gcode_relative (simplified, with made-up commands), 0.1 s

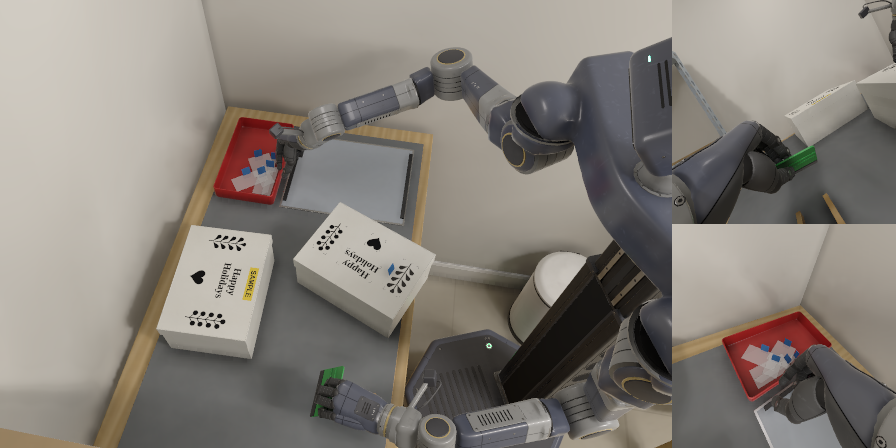R 530 -511 110, 31 24 -92, 22 -96 -17, 8, tips 15 30 124, 15 63 126, 6 44 74, -10 40 66, -21 39 59. L 524 56 95, 44 -45 -77, -69 38 -62, 1, tips 15 -38 124, 22 -53 125, 4 -54 125, -12 -54 120, -27 -53 109. Base. Camera 587 379 1209, -12 -53 -84, -98 21 1

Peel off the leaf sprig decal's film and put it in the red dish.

T1 G91 G1 X-10.1 Y17.8 Z9.2 A-0.1 B0.2 C1.0 S8.1
T2 G91 G1 X0.0 Y0.0 Z0.0 A0.0 B0.0 C0.0 S0.0
